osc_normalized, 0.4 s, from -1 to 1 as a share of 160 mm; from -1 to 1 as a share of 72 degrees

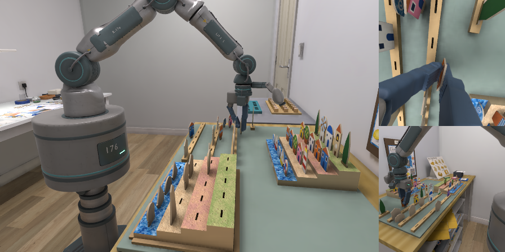R 583 292 44, 0 0 -100, 99 13 0, 2. Base. Camera 822 -616 335, -45 85 -29, 89 46 -3

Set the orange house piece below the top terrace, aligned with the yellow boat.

[-0.001, -0.001, 0.098, 0.000, 0.000, 0.000, 1.00, 0.000, 0.000, 0.000]
